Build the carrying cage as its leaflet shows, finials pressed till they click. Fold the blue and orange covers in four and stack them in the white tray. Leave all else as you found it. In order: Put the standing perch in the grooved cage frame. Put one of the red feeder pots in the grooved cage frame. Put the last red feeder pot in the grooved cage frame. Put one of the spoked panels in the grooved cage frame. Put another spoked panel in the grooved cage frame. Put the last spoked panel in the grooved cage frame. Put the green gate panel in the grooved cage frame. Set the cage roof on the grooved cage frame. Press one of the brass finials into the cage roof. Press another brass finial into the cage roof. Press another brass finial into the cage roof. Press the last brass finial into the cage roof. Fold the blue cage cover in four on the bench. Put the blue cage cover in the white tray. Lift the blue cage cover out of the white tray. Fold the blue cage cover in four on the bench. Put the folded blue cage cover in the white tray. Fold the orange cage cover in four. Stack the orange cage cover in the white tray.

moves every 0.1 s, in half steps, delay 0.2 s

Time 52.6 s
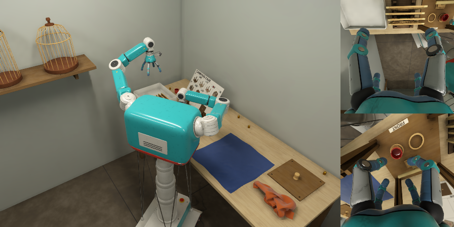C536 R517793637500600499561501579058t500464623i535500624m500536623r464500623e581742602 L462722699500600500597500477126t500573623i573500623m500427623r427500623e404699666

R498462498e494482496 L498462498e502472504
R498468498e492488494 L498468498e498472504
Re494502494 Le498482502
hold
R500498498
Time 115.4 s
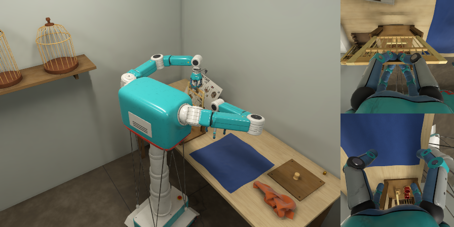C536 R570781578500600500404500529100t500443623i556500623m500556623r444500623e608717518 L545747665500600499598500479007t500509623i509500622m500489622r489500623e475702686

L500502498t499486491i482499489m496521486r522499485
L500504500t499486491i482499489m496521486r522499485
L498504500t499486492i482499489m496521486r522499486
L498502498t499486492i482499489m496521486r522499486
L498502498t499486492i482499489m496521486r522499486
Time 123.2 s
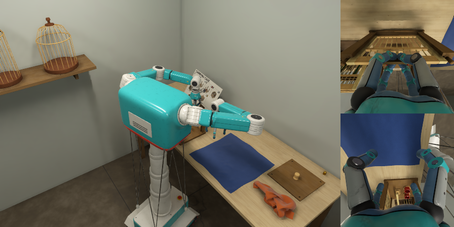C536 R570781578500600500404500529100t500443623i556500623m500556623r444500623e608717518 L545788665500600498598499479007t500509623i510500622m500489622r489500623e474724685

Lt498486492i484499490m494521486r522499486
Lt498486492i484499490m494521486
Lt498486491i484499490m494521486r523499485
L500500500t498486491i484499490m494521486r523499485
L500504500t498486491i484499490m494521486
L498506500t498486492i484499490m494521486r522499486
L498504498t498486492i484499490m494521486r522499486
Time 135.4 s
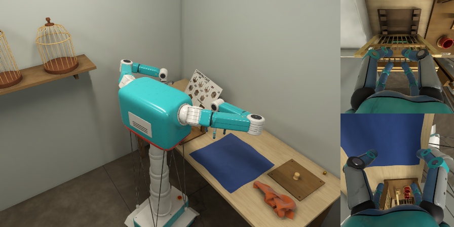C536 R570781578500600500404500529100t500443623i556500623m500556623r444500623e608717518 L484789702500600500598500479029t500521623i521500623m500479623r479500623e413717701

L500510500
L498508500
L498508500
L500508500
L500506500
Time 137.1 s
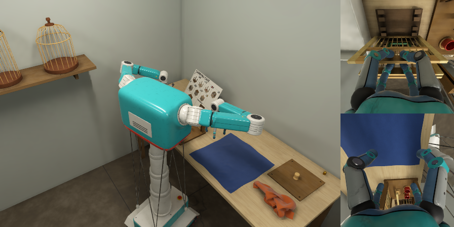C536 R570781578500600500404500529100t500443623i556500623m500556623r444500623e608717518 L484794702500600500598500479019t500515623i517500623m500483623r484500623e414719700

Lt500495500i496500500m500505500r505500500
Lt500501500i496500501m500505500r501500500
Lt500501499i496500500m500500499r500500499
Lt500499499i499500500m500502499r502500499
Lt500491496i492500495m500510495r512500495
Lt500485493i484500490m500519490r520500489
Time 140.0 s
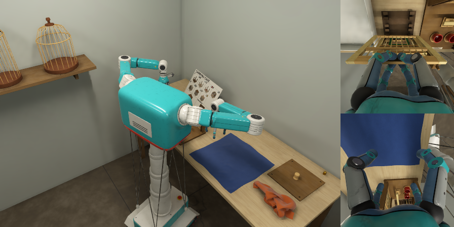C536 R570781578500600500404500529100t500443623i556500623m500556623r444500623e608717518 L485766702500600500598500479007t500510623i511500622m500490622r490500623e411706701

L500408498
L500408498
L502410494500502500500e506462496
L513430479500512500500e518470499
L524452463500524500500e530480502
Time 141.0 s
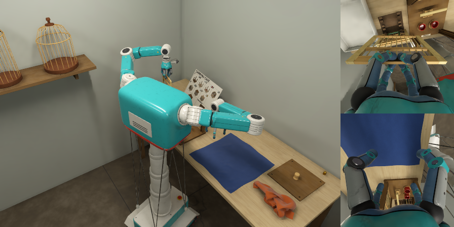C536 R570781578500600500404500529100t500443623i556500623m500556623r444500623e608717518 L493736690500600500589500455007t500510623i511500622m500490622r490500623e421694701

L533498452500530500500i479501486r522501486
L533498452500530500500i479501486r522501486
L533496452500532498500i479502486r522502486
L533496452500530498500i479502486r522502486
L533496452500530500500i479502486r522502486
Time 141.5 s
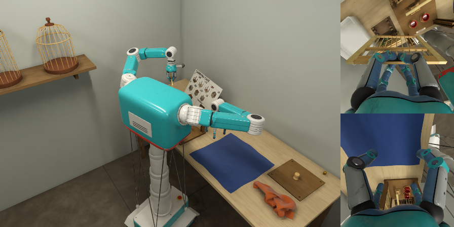C536 R570781578500600500404500529100t500443623i556500623m500556623r444500623e608717518 L502736678499600500572500431007t500510623i511500622m500490622r490500623e434695701

L533498452500532500500i479502486r522502486
L533498452498532500500i479502486r522502486
L531498452498530500500i479502486r522502486
L531496452500530500500i479502486r522502486
L533496452500530500500i479502486r522502486
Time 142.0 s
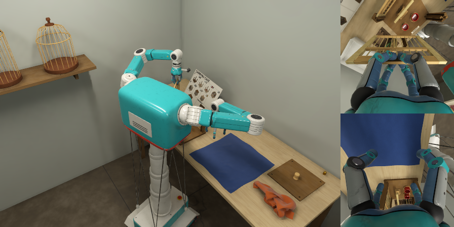C536 R570781578500600500404500529100t500443623i556500623m500556623r444500623e608717518 L511736665499600499549500413007t500510623i511500622m500490622r490500623e447696699

L533496452500530500500i479502486r522502486
L533498452500532500500i479502486r522502486
L533496452500532500500i479502486r522502486
L531496452500530500500i479502486r522502486
L531496452500530498500i479502486r522502486
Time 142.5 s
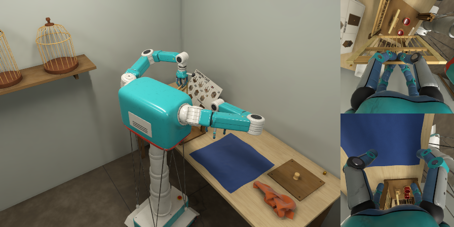C536 R570781578500600500404500529100t500443623i556500623m500556623r444500623e608717518 L520736653499600499522500403007t500510623i511500622m500490622r490500623e462696694

L533498452500532498500i479502486r522502486
L533498452500532500500i479502486r522502486
L533498450500530500500i479502486r522502486
L533500448500530500500i479502486r522502486
L533506448500524500500i479502486r522502486
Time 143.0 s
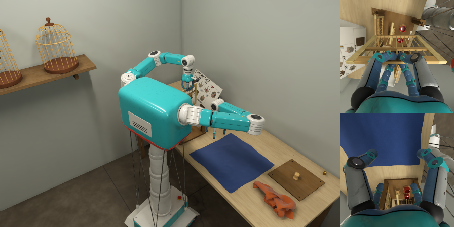C536 R570781578500600500404500529100t500443623i556500623m500556623r444500623e608717518 L529736640499600500494500400007t500510623i511500622m500490622r490500623e474696686

L529510450500516500500i479502486r522502486
L523512457i479502486m499520488r522502486
L514512469i479502486m499520488r522502486
L507506484i479502486m499520488r522502486
Li479502486r522502486
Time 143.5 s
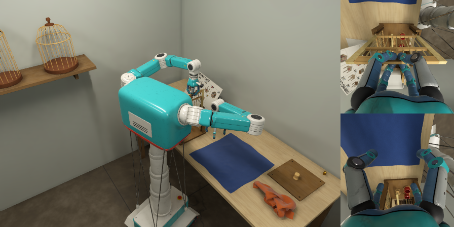C536 R570781578500600500404500529100t500443623i556500623m500556623r444500623e608717518 L536739628498600500481500402007t500510623i510500622m500490623r490500623e484697677

Li479502486r522502486
Li479502486r522502486
L498498498i479502486r522502486
L496502500i479502486m499520488r522502486
L496506502i479502486m499520488r522503486
L496508504i479502486m499520488r522503486
L498508502i479503486m499520488r522503486
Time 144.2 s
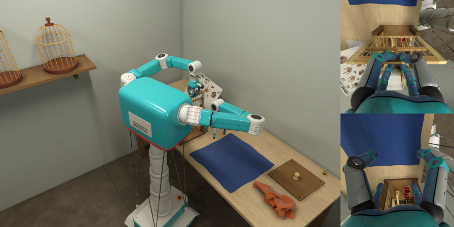C536 R570781578500600500404500529100t500443623i556500623m500556623r444500623e608717518 L536740628499600500481500402007t500510623i510500622m500490623r490500623e484697678

L498508500i479503486m499520488r522503486
L498508498i479503486m499520488r522503486
L498508498i479503486m499520488r522503486
L498508498i479503486m499520488r522503486
L500510498i479503486m499520488r522503486
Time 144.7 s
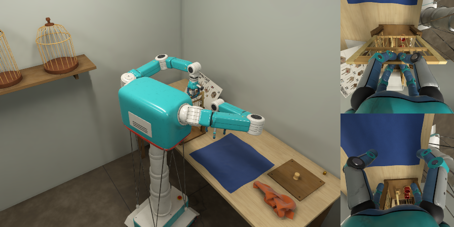C536 R570781578500600500404500529100t500443623i556500623m500556623r444500623e608717518 L536743629498600500481500402007t500510623i510500622m500490623r490500623e484699678

L500508498i479503486m499520488r522503486
Li479503486m499520488r522503486
Li479503486m499520488r522503486
Li479503486m499520488r522503486
Li479503486m499520488r522503486
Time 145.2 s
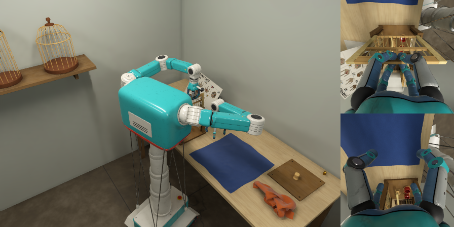C536 R570781578500600500404500529100t500443623i556500623m500556623r444500623e608717518 L536745628499600500481500402007t500510623i510500622m500490623r490500623e484700678

Li479503486m499520488r522503486
Li479503486m499520488r522503486
L498498500i479503486m499520488r522503486
Li479503486m499520488r522503486
L498500500i479503486m499520488r522503486
L498502500i479503486m499520488r522503486
L498504500i479503486m499520488r522503486
L498504498i479503486m499520488r522503486
L498504498i479503486m499520488r522503486
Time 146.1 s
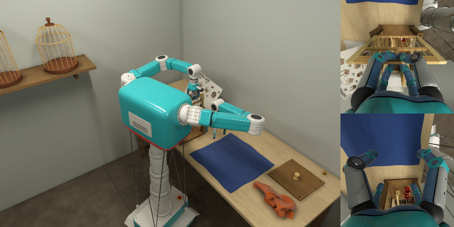C536 R570781578500600500404500529100t500443623i556500623m500556623r444500623e608717518 L536746629499600500481500402007t500510623i510500622m500490623r489500623e484701678

L498504498i479503486m499520488r522503486
L500502498i479503486m499520488r522503486
L500502498i479503486m499520488r522503486
L498504498i479503486m499520488r522503486
L498504498i479503486m499520488r522503486
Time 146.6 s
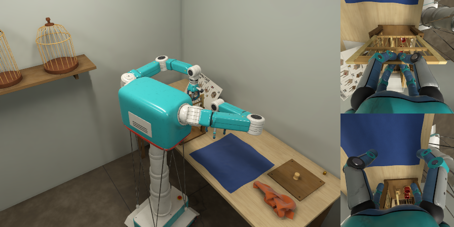C536 R570781578500600500404500529100t500443623i556500623m500556623r444500623e608717518 L536748629498600500481500402007t500510623i510500622m500490623r489500623e484702678

L498504500i479503486m499520488r522503486
L500504500i479503485m499520487r522503486
L500504500i479503485m499520487r522503486
L498504498i479503486m499520488r522503486
L498502498i479503486m499520488r522503486
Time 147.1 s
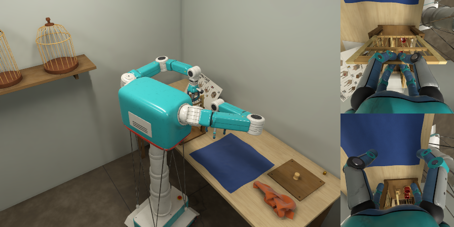C536 R570781578500600500404500529100t500443623i556500623m500556623r444500623e608717518 L536750629499600500481500402007t500510623i510500622m500490623r489500623e484703679

L498502498i479503486m499520488r522503486
L498502500i479503486m499520488r522503486
Li479503486m499520488r522503486
Li479503486m499520488r522503486
Li479503486m499520488r522503486
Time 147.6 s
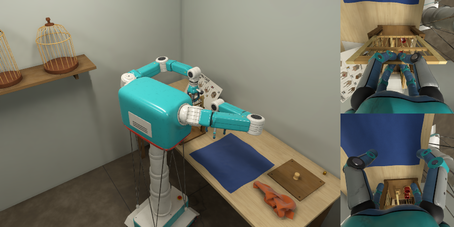C536 R570781578500600500404500529100t500443623i556500623m500556623r444500623e608717518 L536751629499600500481500402007t500510623i510500622m500490623r489500623e484703679

Li479503486m499520488r522503486
L498500498i479503486m499520488r522503486
L498504498i479503486m499520488r522503486
L498508498i479503486m499520488r522503486
L500508498i479503486m499520488r522504486
L500508498i479503486m499520488r522504486
L500510500i479503486m499520488r522504486
L498510500i479503486m499520488r522504486
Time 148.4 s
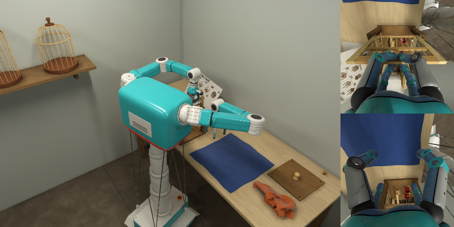C536 R570781578500600500404500529100t500443623i556500623m500556623r444500623e608717518 L536753628498600500481500402007t500510623i510500622m500490623r489500623e484705679

L498508498i479503486m499520488r522504486
L498508498i479503486m499520488r522504486
L498510498i479503486m499520488r522504486
L498510500i479503486m499520488r522504486
L498508500i479504486m499520488r522504486
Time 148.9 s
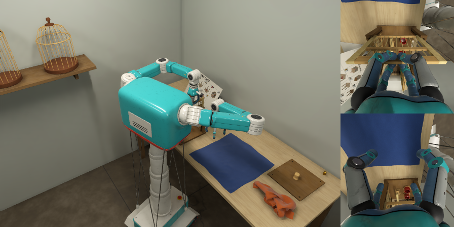C536 R570781578500600500404500529100t500443623i556500623m500556623r444500623e608717518 L536756628499600500481500402007t500510623i510500622m500490623r489500623e484706679

L500508498i479504486m499520488r522504486
L500508498i479504486m499520488r522504486
L498508498i479504486m499520488r522504486
L498508500i479504486m499520488r522504486
L498510500i479504486m499519488r522504486
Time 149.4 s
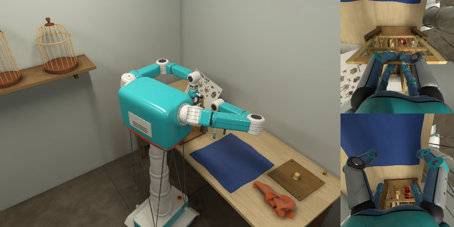C536 R570781578500600500404500529100t500443623i556500623m500556623r444500623e608717518 L536759628499600500481500402007t500510623i510500622m500490623r489500623e484708679

L500510498i479504486m499519488r522504486
L500508498i479504486m499519488r522504486
L498508498i479504486m499519488r522504486
L498510500i479504486m499519488r522504486
L498510500i479504486m499519488r522504486
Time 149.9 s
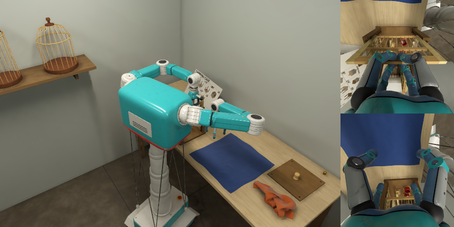C536 R570781578500600500404500529100t500443623i556500623m500556623r444500623e608717518 L536762628499600500481500402007t500510623i510500622m500489623r489500623e484710679

L498508498i479504486m499519488r522504486
L498508498i479504486m499519488r522504486
L500508498i479504486m499519488r522504486
L500510498i479504486m499519488r522504486
L498510498i479504486m499519488r522504486
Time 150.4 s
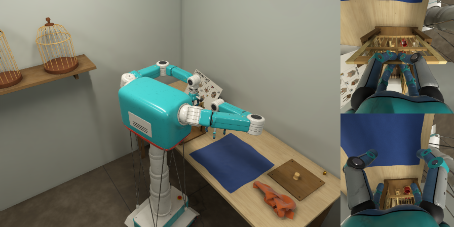C536 R570781578500600500404500529100t500443623i556500623m500556623r444500623e608717518 L536766628499600500481500402007t500510623i510500622m500489623r489500623e484712679

L498508500i479504486m499519488r522504486
L498508500i479504486m499519488r522504486
L498508498i479504486m499519488r522504486
L498508498i479504486m499519488r522504486
L500508500i479504486m499519488r522504486
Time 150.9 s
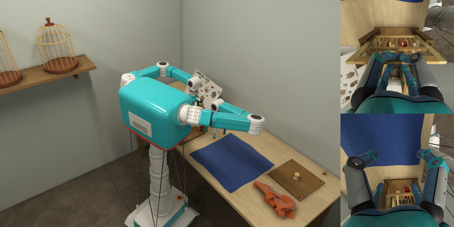C536 R570781578500600500404500529100t500443623i556500623m500556623r444500623e608717518 L536769628499600500481500402007t500510623i510500622m500489623r489500623e484713679

L500510500i479504486m499519488r522504486
L498510498i479504486m498519488r522504486
L498508498i479504486m498519488r522504486
L500508498i479504486m498519488r522504486
L500510500i479504486m498519488r522504486
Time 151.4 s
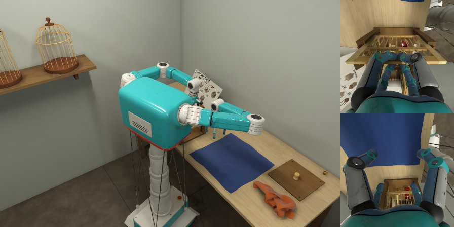C536 R570781578500600500404500529100t500443623i556500623m500556623r444500623e608717518 L536772628499600500481500402007t500510623i510500622m500489623r489500623e484715679

L498510500i479504486m498519488r522504486
L498508498i479504486m498519488r522504486
L498508498i479504485m498519488r522504486
L498508500i479504485m498519488r522504486
L498508500i479504486m498519488r522504486
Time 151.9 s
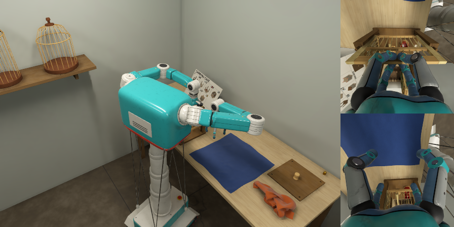C536 R570781578500600500404500529100t500443623i556500623m500556623r444500623e608717518 L536775628499600500481500402007t500510623i510500622m500489623r489500623e484717678

L500508498i479504486m498519488r522504486
L500510498i479504486m498519488r522504486
L498510498i479504486m498519488r522504486
L498508498i479504486m498519488r522504486
L498508498i479504486m498519488r522504486
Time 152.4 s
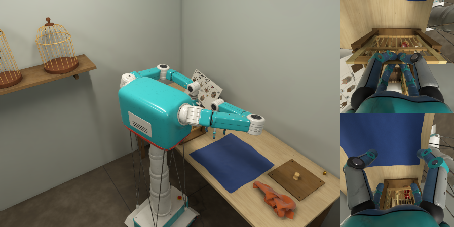C536 R570781578500600500404500529100t500443623i556500623m500556623r444500623e608717518 L536778628499600500481500402007t500510623i510500622m500489623r489500623e483719678

L498510500i479504485m498519488r522504486
L500510500i479504485m498519488r522504486
L500508500i479504486m498519488r522504486
L498508498i479504486m498519488r522504486
L498508498i479504486m498519488r522504486
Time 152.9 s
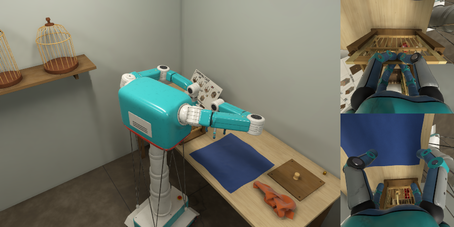C536 R570781578500600500404500529100t500443623i556500623m500556623r444500623e608717518 L536781628499600500481500402007t500510623i510500622m500489623r489500623e483720678

L498508498i479504485m498519488r522504486
L500510498i479504485m498519488r522504486
L500510500i479504485m498519488r522504486
L498508500i479504486m498519488r522504486
L498508500i479504486m498519488r522504486
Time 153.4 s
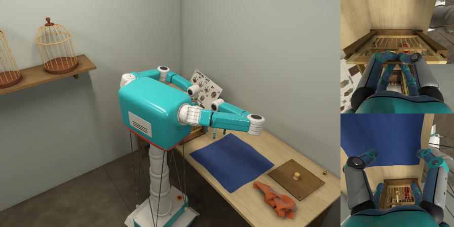C536 R570781578500600500404500529100t500443623i556500623m500556623r444500623e608717518 L536784628499600500481500402007t500510623i510500622m500489623r489500623e483722677

L498508498i479504486m498519489r522504487
L500508498i479504486m498519489r522504487
L500508498i479504486m498519489r522504486
L498510500i479504486m498519488r522504486
L498506500i479504486m498519488r522504486
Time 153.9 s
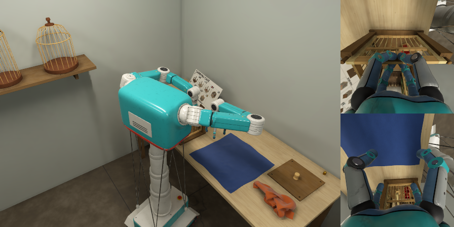C536 R570781578500600500404500529100t500443623i556500623m500556623r444500623e608717518 L536787628499600500481500402007t500510623i510500622m500489623r490500623e483724677

Li479504486m498519489r522504486
Li479504486m498519489r522504486
L498498498i479504486m498519489r522504486
Li479504486m498519489r522504486
L498500498i479504486m498519489r522504486
L500502500i479504486m498519488r522504485
L500504500i479504486m498519488r522504485
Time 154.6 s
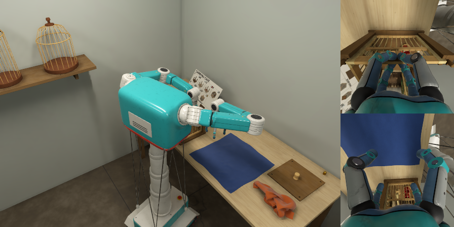C536 R570781578500600500404500529100t500443623i556500623m500556623r444500623e608717518 L536789628499600500481500402007t500510623i510500622m500489623r490500623e483724677

L498504498i479504486m498519488r522504485
L498506498i479504486m498519489r522504486
L498506498i479504486m498519489r522504486
L500504500i479504486m498519489r522504486
L500504500i479504486m498519488r522504485
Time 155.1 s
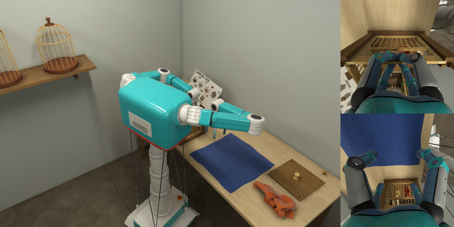C536 R570781578500600500404500529100t500443623i556500623m500556623r444500623e608717518 L536791628499600500481500402007t500510623i510500622m500489623r490500623e483726677

L498506500i480504486m498519488r522504485
L500498500i480504486m498519488r522504485
Li480504487m498519489r522504486
Li480504487m498519489r522504486
L498498498i480504487m498519489r522505486
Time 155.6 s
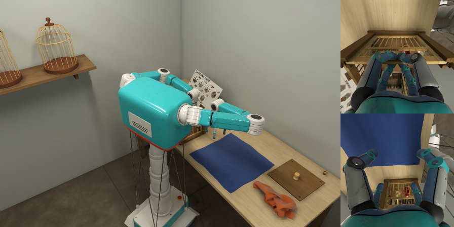C536 R570781578500600500404500529100t500443623i556500623m500556623r444500623e608717518 L537791628499600500481500402007t500510623i510500622m500490623r490500623e483726677

Li480504487m498519489r522505486
Li480504487m498519489r522505486
Lt500488493i483502490m498515491r518502489
Lt500495497i493502496m499506497r507502496
Lt500501500i501500500m500499500r499500500
Lt500502500i502500500m500498500r498500500
Lt500503500i503500500m500497500r497500500
Lt500504500i504500500m500496500r497500500
Lt500506500i506500501m500495500r494500500
Li506500501
Li503500501r497500500
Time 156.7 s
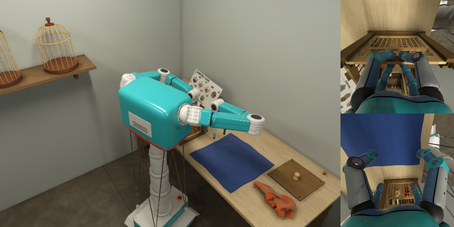C536 R570781578500600500404500529100t500443623i556500623m500556623r444500623e608717518 L536791628499600500481500402016t500515623i515500622m500485623r485500623e483726677

hold
hold
hold
L498474500
L498448500
L494426504500498500500
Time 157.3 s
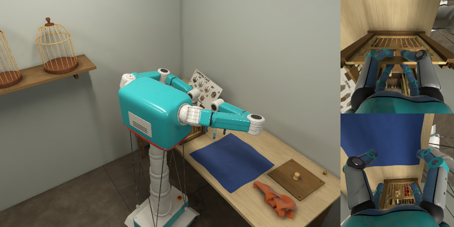C536 R570781578500600500404500529100t500443623i556500623m500556623r444500623e608717518 L536790628499600500481499402024t500519623i519500624m500482623r482500623e483725677

L487418509500492500500
L476436527500480500500
L465466542500472500500
L459488550500468500500
L457496551500466500500
